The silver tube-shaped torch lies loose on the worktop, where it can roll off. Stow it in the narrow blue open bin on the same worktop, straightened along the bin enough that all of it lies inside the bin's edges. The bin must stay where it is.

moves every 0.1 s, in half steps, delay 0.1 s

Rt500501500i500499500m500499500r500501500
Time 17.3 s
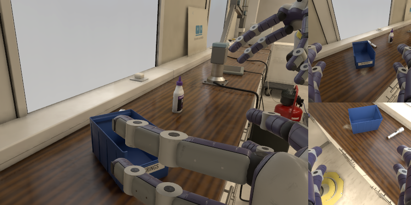C520 R584528426436574479465496594202t529383735i529616735m471616735r471384735e678537528 L519542324456513589590509543202t529617735i529383734m471383734r471617734e579630190

R486502508503500498500t500512500i500488500m500488500r500512500
R462506521510498497500
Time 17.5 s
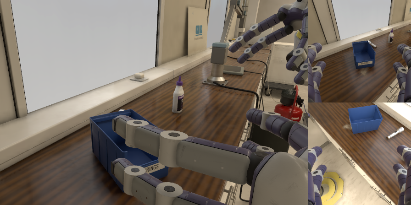C520 R584528426436574480465495594202t529385735i529615735m471615735r471385735e678537528 L519542324456513589590509543202t529617735i529383734m471383734r471617734e579631190

R437514535515496494500t500510499i500490499m500490499r500511499
R421518547521496493500t500506499i500490499m500490499r500510499
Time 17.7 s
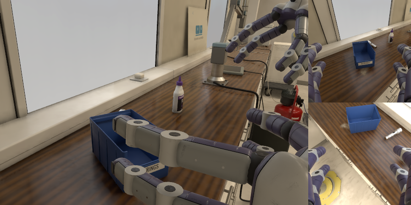C520 R579529430438576482463492593184t529395735i529604735m471604735r471395735e676537527 L519542324456513589590509543202t529617735i529383734m471383734r471617734e579630190

R412520551523496492500t500505500i500489500m500489500r500511500
R408520553524496494500t500506500i500488500m500488500r500512500
